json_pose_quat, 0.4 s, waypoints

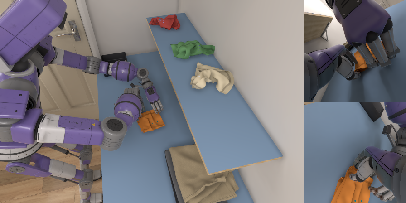R 477 72 783, 20 -28 -94, 6 96 -27, 30, tips 15 24 124, 21 70 125, 4 69 125, -13 70 122. L 575 71 783, 24 -31 -92, -8 94 -34, 30, tips 15 -24 125, 21 -69 125, 4 -69 125, -13 -70 122. Base. Camera 416 -625 1700, 13 64 -76, 97 -23 -3
{"right": {"position": [0.477, 0.072, 0.783], "rotation": [0.101, 0.014, 0.985, -0.140], "gripper": 0.030, "thumb": [0.015, 0.024, 0.124], "index": [0.021, 0.070, 0.125], "middle": [0.004, 0.069, 0.125], "ring": [-0.013, 0.070, 0.122]}, "left": {"position": [0.575, 0.071, 0.783], "rotation": [0.113, -0.058, 0.978, -0.167], "gripper": 0.030, "thumb": [0.015, -0.024, 0.125], "index": [0.021, -0.069, 0.125], "middle": [0.004, -0.069, 0.125], "ring": [-0.013, -0.070, 0.122]}, "base": [0.000, 0.000, 0.000]}

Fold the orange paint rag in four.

{"right": {"position": [0.477, 0.077, 0.795], "index": [0.021, 0.069, 0.125], "middle": [0.004, 0.070, 0.125]}, "left": {"position": [0.575, 0.075, 0.794], "rotation": [0.110, -0.059, 0.978, -0.169], "gripper": 0.031, "thumb": [0.016, -0.023, 0.125], "index": [0.021, -0.070, 0.125], "middle": [0.004, -0.069, 0.126]}}
